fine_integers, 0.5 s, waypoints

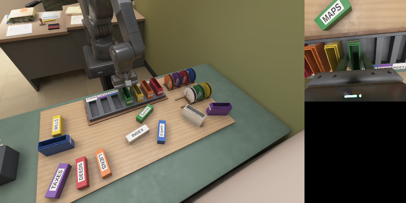R 451 17 67, 0 0 -100, 2 -100 0, 43. Base. Camera 942 -90 575, -59 31 -75, 42 91 4
45051,1667,6746,31377,319,-28,4296,0,0,0

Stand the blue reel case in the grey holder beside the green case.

45576,286,11592,31308,2032,-32,4996,2,11,2
